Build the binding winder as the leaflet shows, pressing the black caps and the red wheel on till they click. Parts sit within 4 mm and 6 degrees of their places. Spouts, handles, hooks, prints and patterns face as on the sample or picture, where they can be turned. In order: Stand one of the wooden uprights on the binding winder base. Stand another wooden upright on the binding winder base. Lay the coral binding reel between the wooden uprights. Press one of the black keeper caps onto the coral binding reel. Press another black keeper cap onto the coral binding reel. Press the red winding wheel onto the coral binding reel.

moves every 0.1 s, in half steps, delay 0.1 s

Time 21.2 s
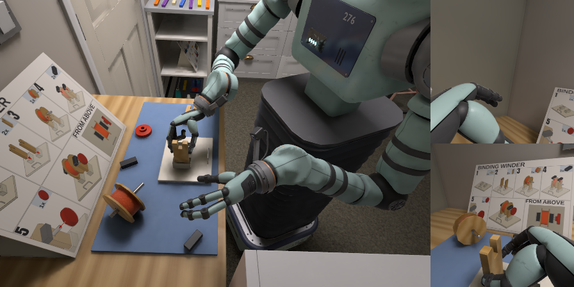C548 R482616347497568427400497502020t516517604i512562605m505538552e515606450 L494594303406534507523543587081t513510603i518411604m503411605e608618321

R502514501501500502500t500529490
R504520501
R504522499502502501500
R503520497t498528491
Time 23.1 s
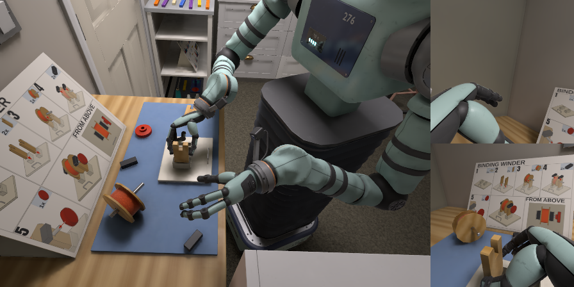C548 R482617347497569427400497502025t515513605i512565605m505538552e516606450 L494594303406534507523543587081t513510603i518411604m503411605e608618321

Rt498496500i500504500
Rt498499500m500500505
R502496501t499498500i501502500m500500505
R502490506t499497500i500503500
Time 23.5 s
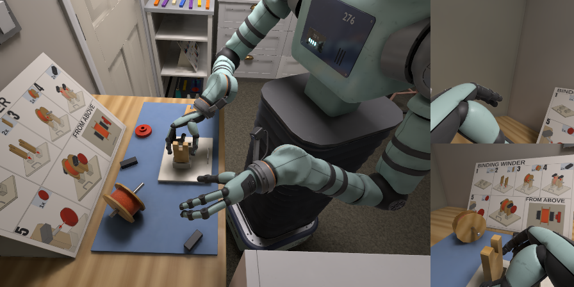C548 R482617347497569427400497502033t513508605i512570606m505537559e516606450 L494594303406534507523543587081t513510603i518411604m503411605e608618321

R501482510i500503500m500499503e491496507
R502474522499500498500i500502500e490494517
R503472539499500496500t499500500m500500501e497494532
R502482564498500492500t500501500e504492557
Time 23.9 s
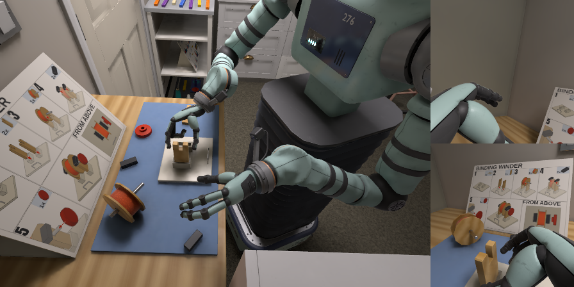C548 R482614350498568427400498502036t513506605i512573606m505536562e515606452 L494594303406534507523543588081t513510603i518411604m503411605e608619321

R501500585498502492500e512490584
R501516604500504492500e523484602
R500526615500504494500i500499500e533476613
R503528618503504497500e541468613
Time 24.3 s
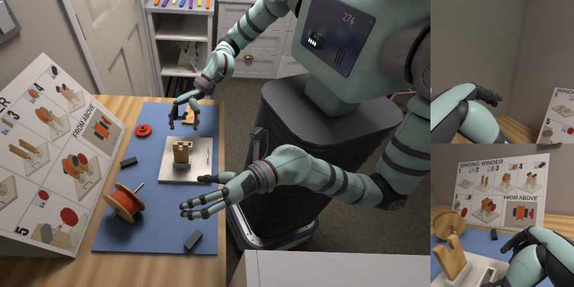C548 R482615370500568427400504504035t513507605i512573606m505537562e518603469 L494594303406534507523543587081t513510603i518411604m503411605e608619321

R505526617506506500500e545460606
R508524614507508504500e551454598
R510522607510508505500e554452586
R513522588509506504500e548458565
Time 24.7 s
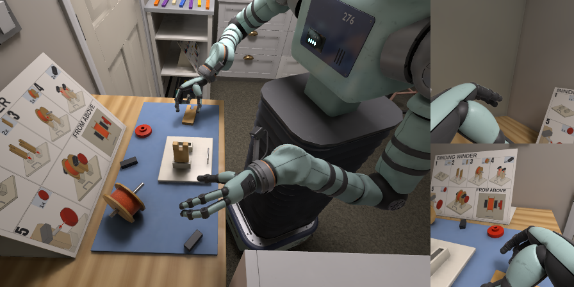C548 R483622399495572430400502509035t513507605i513572606m505537562e531592498 L494594303406534507523543587081t513510603i518411604m503411605e608618321

R511522566507506504500e538470545
R507518538505504503500
R504514515
hold
